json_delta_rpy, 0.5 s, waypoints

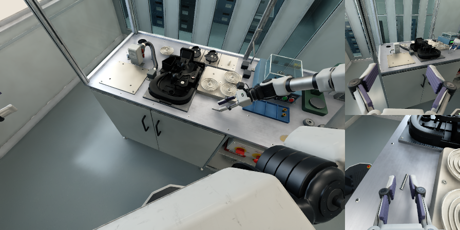R 433 -434 896, 31 74 -60, 92 -38 0, 29. L 617 359 1129, 50 -86 -7, -86 -50 -6, 96. Camera 119 -28 1516, 49 -21 -85, -39 -92 0

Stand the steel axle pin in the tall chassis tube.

{"right": {"position": {"x": -2.2, "y": 1.3, "z": -2.4}, "rotation": {"roll": 0.0, "pitch": 0.2, "yaw": 0.6}}, "left": {"position": {"x": -0.4, "y": 0.2, "z": 0.2}, "rotation": {"roll": 0.0, "pitch": -0.1, "yaw": 0.0}}}
